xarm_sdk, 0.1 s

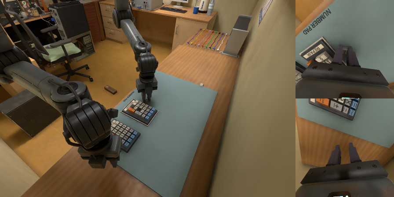R 348 -270 100, 0 0 -100, 87 49 0, 28. L 264 86 25, 0 0 -100, 68 73 0, 18. Base. Camera 526 -348 537, -35 61 -71, 85 52 2
right.set_servo_cartesian([347.8, -270.5, 100.0, 179.9, -0.2, 119.6])
right.set_gripper_position(255)
left.set_servo_cartesian([264.5, 86.0, 24.8, -179.8, -0.2, 137.0])
left.set_gripper_position(161)
base.move(0.0, 0.0, 0.0)

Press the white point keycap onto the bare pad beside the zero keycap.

right.set_servo_cartesian([347.9, -270.4, 99.9, 179.9, -0.2, 119.6])
left.set_servo_cartesian([264.6, 85.7, 25.1, -179.8, -0.1, 136.9])
left.set_gripper_position(90)
base.move(0.0, 0.2, 0.0)
